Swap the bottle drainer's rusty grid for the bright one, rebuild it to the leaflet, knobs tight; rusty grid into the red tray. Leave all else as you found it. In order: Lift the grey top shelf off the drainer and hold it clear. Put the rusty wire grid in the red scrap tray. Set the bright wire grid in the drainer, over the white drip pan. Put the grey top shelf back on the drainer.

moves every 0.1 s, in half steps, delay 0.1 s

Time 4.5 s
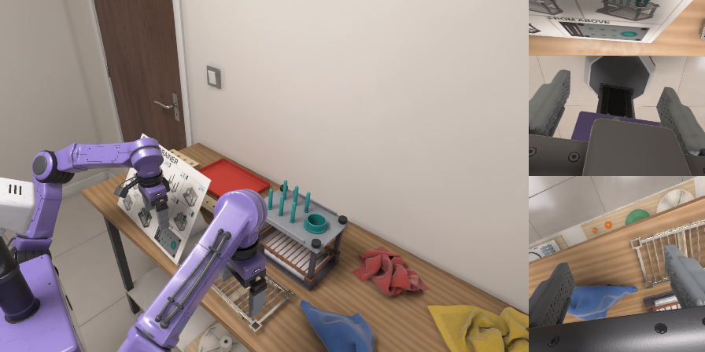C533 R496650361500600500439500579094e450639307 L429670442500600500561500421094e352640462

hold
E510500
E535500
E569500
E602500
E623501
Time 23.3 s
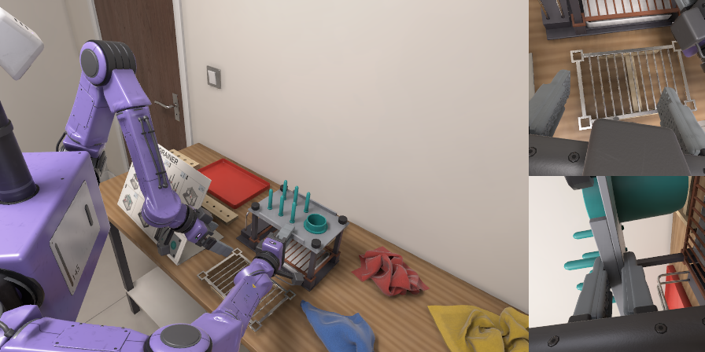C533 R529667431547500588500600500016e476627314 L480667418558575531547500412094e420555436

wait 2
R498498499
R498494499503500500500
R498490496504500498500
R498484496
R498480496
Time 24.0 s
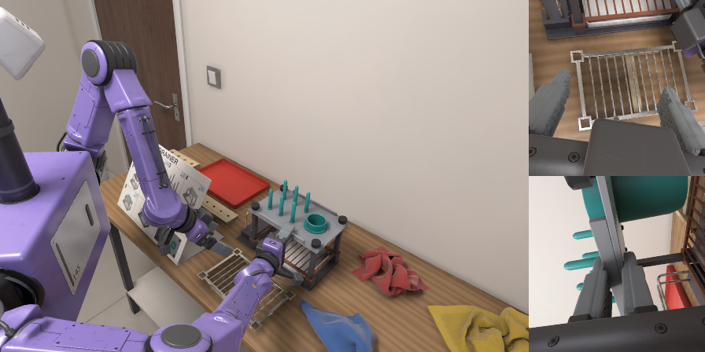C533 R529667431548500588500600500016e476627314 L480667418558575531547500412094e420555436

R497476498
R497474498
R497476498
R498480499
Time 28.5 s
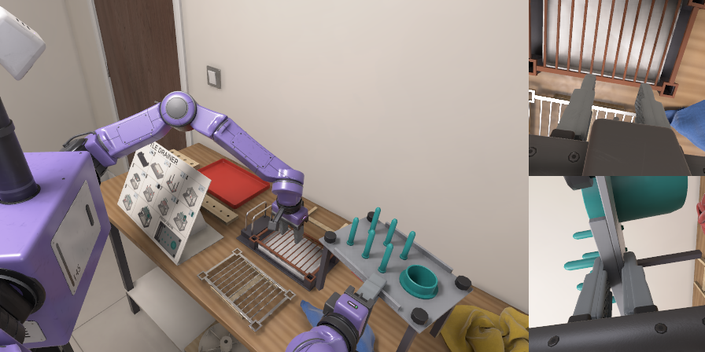C533 R564634358568501573499600500016e460609273 L531678435514598515573500432044e452590456

R496490502 L496496499
R496490502505500496500
hold
hold
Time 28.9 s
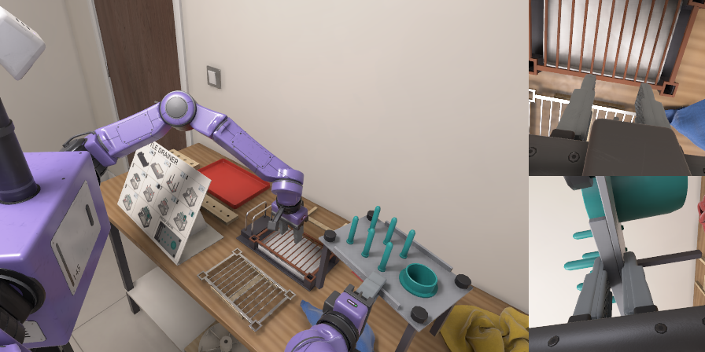C533 R564633358568500573500600500016e460609273 L530678435514598515573500432044e452589456

hold
L515532521
L532566538e525556496
L543592550e532580493
L540588546e530582492
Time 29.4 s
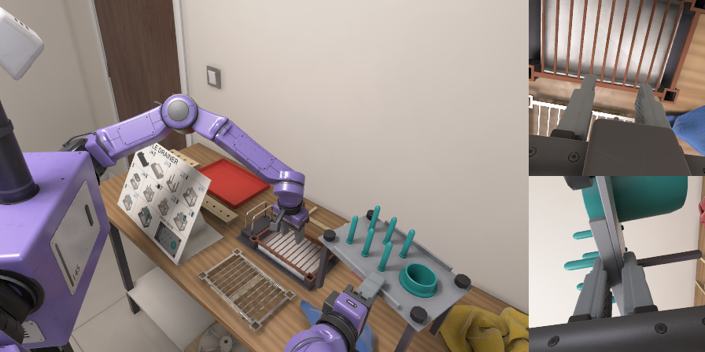C533 R563633358568500573500600500016e460609273 L533682437514598515573500432044e454593456

L527572532e519564494
L513554517
L503540507
L499534502
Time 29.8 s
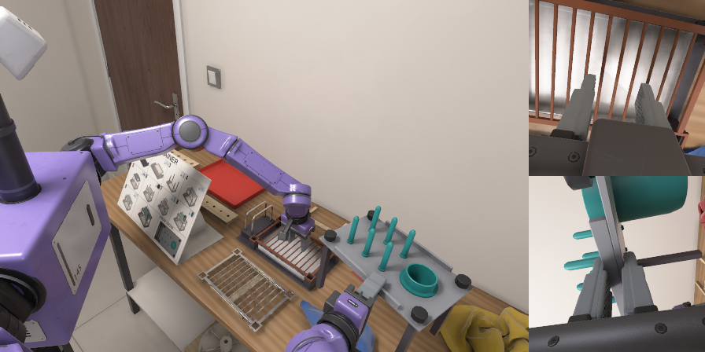C533 R564633359568500573500600500016e460609273 L539696444513598515573500432044e458605455

L499522502
hold
hold
L498498499500500500487
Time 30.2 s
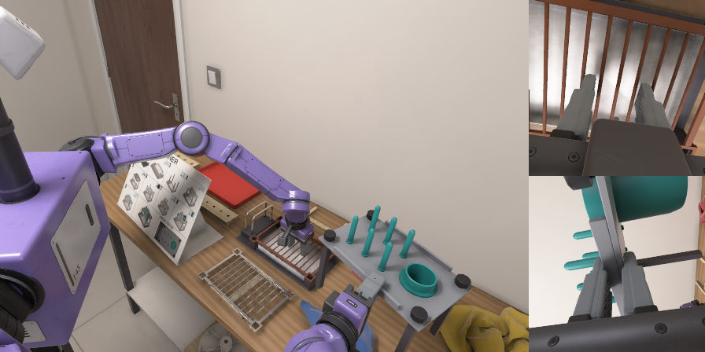C533 R564633359568500573500600500016e460609273 L539701444514598515573500432044e458609454

hold
hold
L497498500
hold
hold
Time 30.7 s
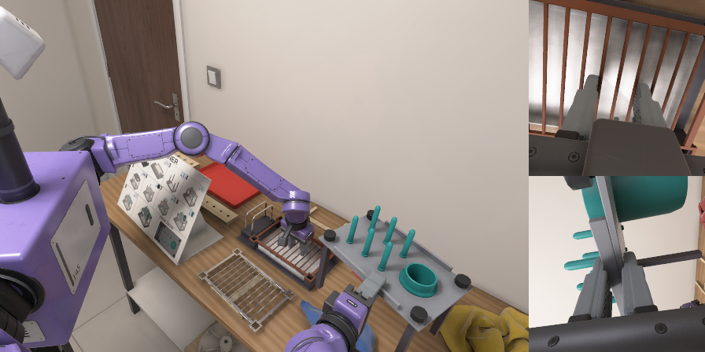C533 R564633359568500573500600500016e460609273 L539701444514598515573500432039e458609454

L497476500500500500490
L497454500
L498426499
L497416500
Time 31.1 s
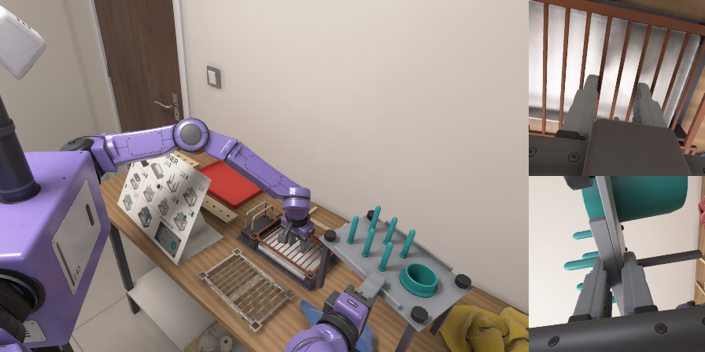C533 R564633359568500573500600500016e460609273 L539697444514598515573500432039e458607455

L496434499
L497464500
hold
hold
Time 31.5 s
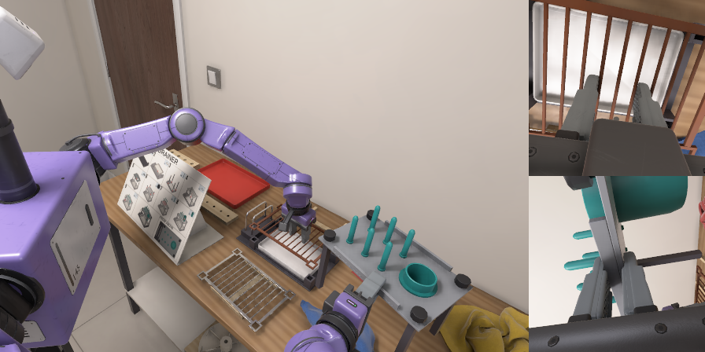C533 R563633358568500573500600500016e460609273 L539687444514598515573500432039e456600456

hold
hold
hold
hold
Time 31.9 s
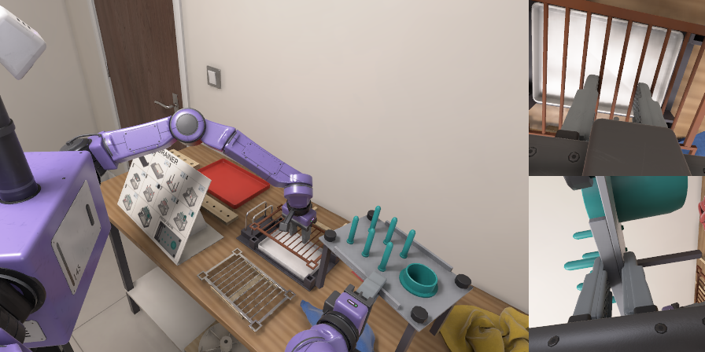C533 R564633359568500573500600500016e460609273 L539687444513598515573500432039e456601456

hold
L497456515
L494420535
L486408564
L475434583e466456547
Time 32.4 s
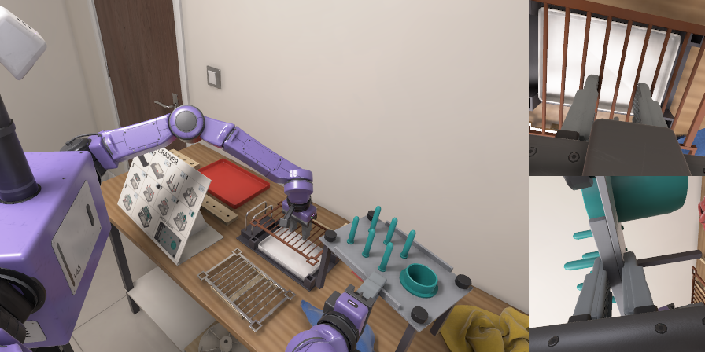C533 R564634358568500573499600500016e460609273 L539682446514598515573500432039e455597458

L467466600e465468556
L465484610e464476560
L460496617e462484566
L456500619e459490567
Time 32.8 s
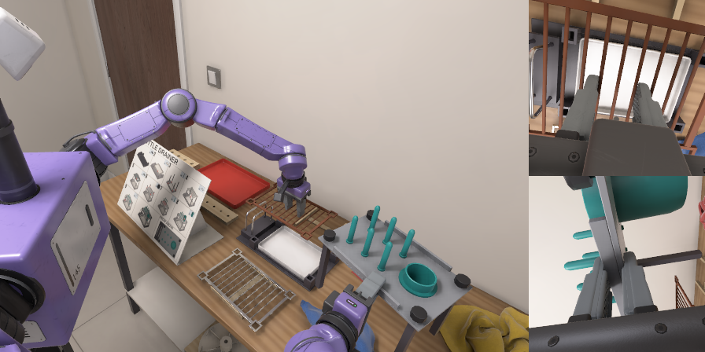C533 R563633359568500573500600500016e460609273 L534674462514598514573500432039e449591467

L451502620e455494566
L444502615e452494564
L436504612e444492563
L430504607e441492561
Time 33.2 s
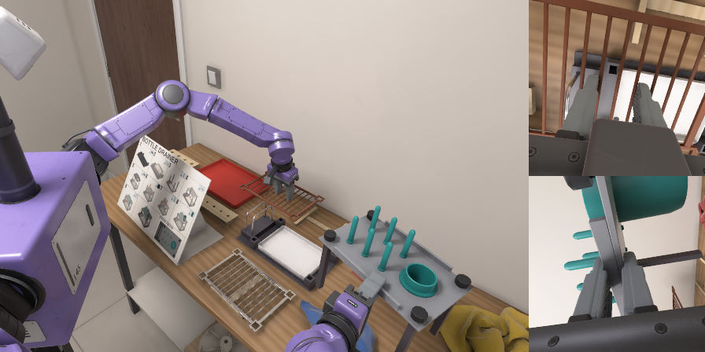C533 R564633359568500573500600500016e460609273 L527674483514598514573500432039e441589479

L423506603
L416506600
L414506596502498501500
L412508594
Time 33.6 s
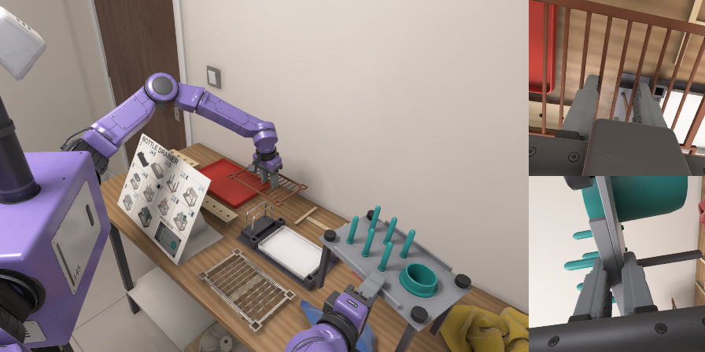C533 R564633359568500573500600500016e460609273 L514676502514598514573500432039e429588491

L416514590
L415522587
L416534585e436518538
L415546587e437526536
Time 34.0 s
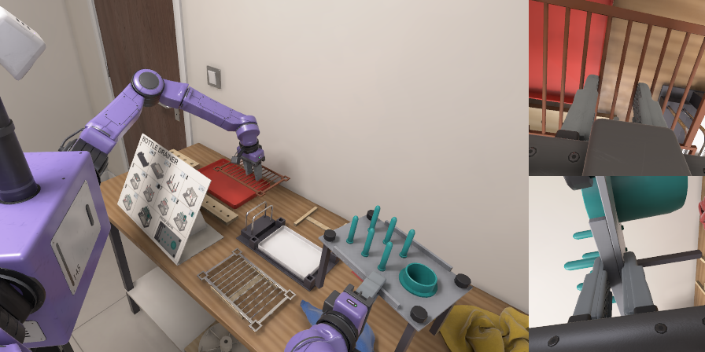C533 R564633359568500573500600500016e460609273 L499679518514598515574500432039e416590500

L415558584e444534533
L422560577e447536529
L445542552e467526518
L472518525e485510507
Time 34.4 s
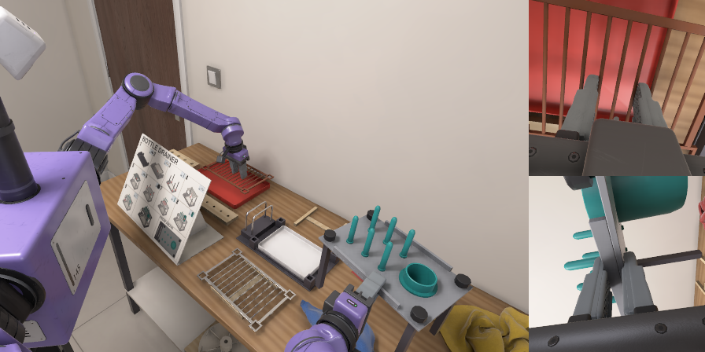C533 R564633359568500573500600500016e460609273 L485688533513598515574500432039e405596506

L492500504e497500500
Le500498500
hold
hold
